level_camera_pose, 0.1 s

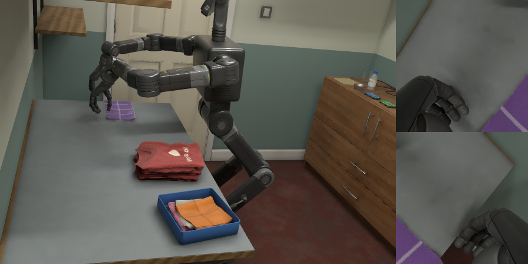R -403 737 2055, 28 96 7, -85 28 -45, 29, tips 15 25 125, 21 69 125, 4 69 125, -13 70 122, -27 72 109. L -346 738 1828, 29 95 -9, 96 -29 -3, 30, tips 15 -24 124, 21 -69 125, 4 -69 125, -13 -70 122, -28 -72 109. Base. Camera 784, 5 40 92, 99 -13 0
R399684764528596507415528455029t500500500i500500500m500500500r500500500l500500500 L414685707529595491596471497030t500500500i500500500m500500500r500500500l500500500 B500500500

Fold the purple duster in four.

R399683765524597506417523450031i500501500m500501500 L415683705527596492596473498031r500499500
